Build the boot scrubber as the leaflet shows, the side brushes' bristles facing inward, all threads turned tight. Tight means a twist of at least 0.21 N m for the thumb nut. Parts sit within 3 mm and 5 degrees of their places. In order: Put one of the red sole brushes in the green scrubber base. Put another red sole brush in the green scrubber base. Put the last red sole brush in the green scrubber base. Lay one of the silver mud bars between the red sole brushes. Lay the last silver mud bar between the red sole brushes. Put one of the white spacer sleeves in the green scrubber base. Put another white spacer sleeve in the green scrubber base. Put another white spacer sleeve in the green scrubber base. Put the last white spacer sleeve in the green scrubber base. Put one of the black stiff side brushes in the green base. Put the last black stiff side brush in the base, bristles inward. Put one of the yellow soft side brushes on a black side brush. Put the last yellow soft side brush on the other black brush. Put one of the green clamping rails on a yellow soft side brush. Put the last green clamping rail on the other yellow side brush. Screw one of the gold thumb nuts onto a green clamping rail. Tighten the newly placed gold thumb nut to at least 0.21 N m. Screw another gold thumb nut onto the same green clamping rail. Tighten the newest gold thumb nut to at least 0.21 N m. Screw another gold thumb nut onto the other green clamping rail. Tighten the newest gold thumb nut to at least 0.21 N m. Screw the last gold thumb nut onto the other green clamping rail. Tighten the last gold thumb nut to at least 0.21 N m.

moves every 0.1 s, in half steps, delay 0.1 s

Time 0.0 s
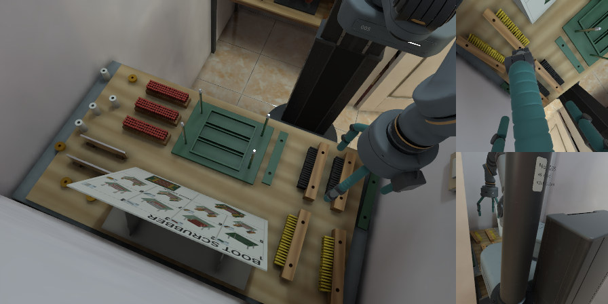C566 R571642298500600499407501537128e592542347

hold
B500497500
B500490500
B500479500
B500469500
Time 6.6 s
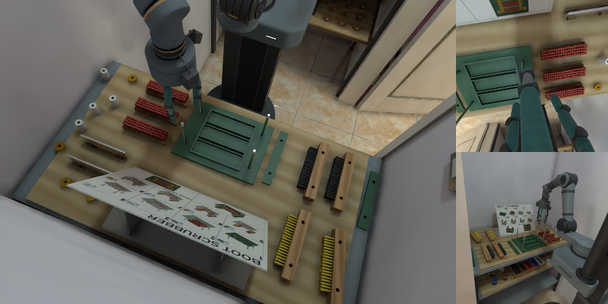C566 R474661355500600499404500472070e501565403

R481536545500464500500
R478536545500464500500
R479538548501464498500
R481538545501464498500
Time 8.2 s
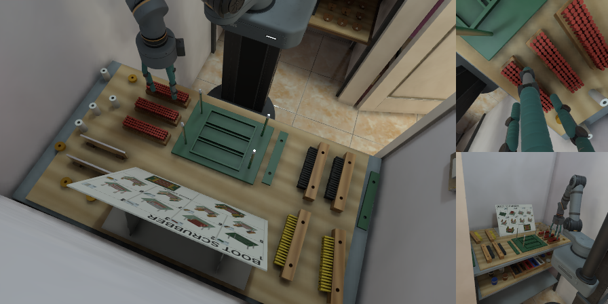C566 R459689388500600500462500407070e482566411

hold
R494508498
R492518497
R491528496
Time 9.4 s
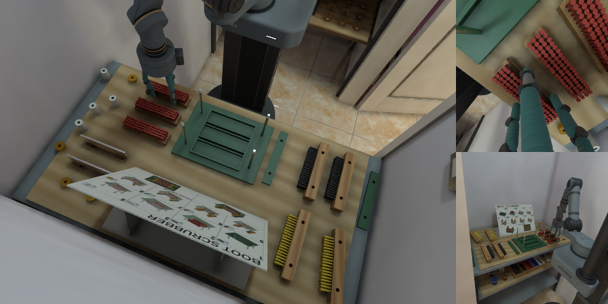C566 R457697388500600500462500407070e476570405

R500500500500500500466
hold
hold
hold
hold
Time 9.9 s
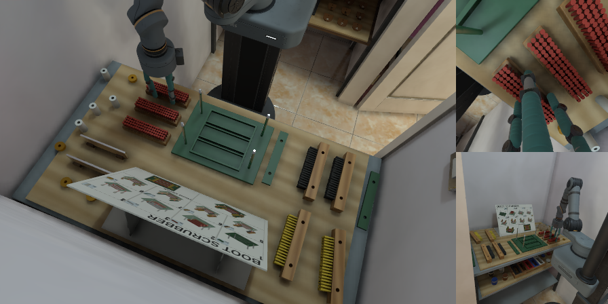C566 R457697388500600500462500407049e476570405

hold
hold
hold
hold
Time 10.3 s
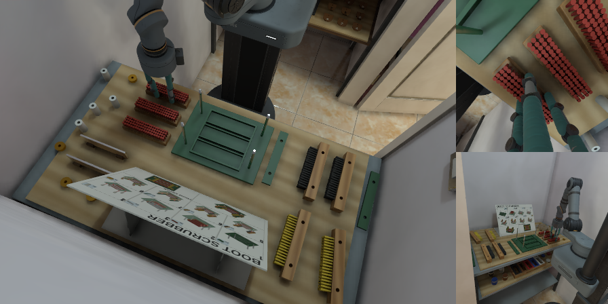C566 R457697388500600500462500407046e476570405

hold
R500486500
R500468500
R500442500
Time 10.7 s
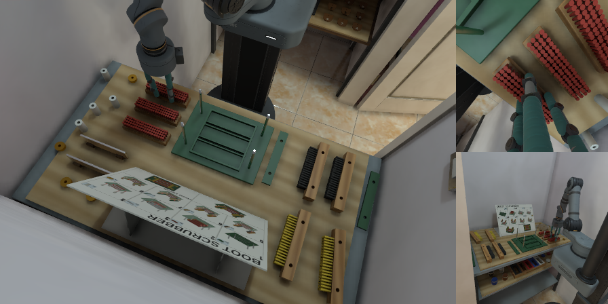C566 R457694388500600500462500407046e478569408

R500418500
R504402498503500499500e567480555
R513398494
R531402484503500499500
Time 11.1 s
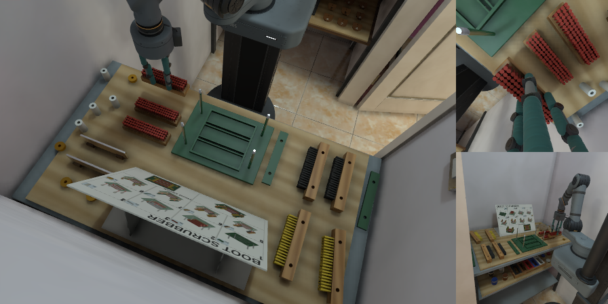C566 R458673387500600500462500407046e492564420

R548410474504500500500
R566430464506500499500
R583450456506500499500
R591468451506500499500
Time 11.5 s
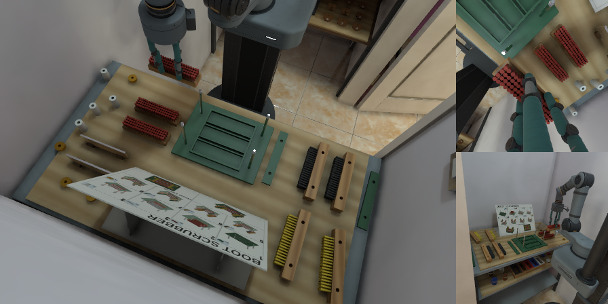C566 R472657380500600503462503407046e504563423

R593480451506500499500
R596488450507500497500
R595494452507500497500
R591510454506500499500
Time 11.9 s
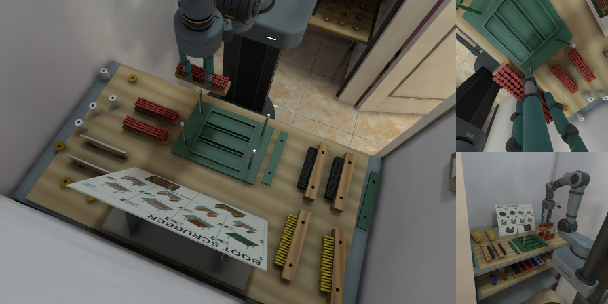C566 R493654369500600508462508408046e511563416

R585528457504500498500
R568552465503498499500
R548572474
R529584485499500497500
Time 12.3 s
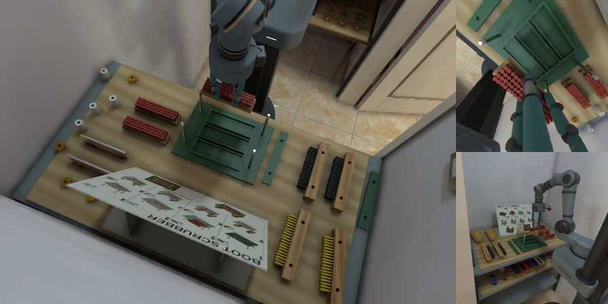C566 R509665361500599512463511408046e516565404

R513588494
R503586499
R499580502
R497560501
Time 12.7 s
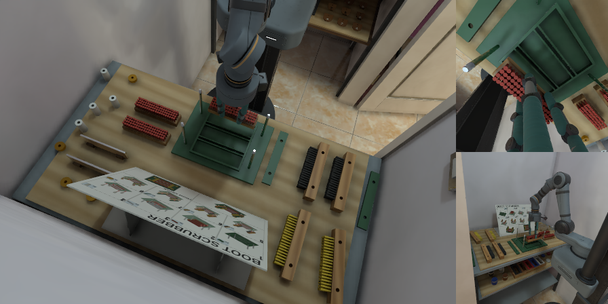C566 R511684361501599512462512408046e515569392

R497538501
R499518502
R499504502
hold
